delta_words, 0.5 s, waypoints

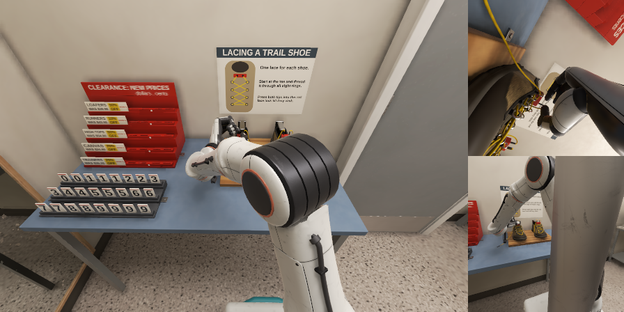R 40 433 708, 85 2 52, -52 -9 85, 4, tips 24 48 154, 25 85 157, 9 62 104, -14 57 93, -30 55 85. Base. Camera 587, 0 63 78, 100 0 0

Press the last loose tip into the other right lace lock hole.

R left 43 up 29 near 54 tipaway 0 close 1t500500500i500500500m500501501r500500500l501501499 B500500500
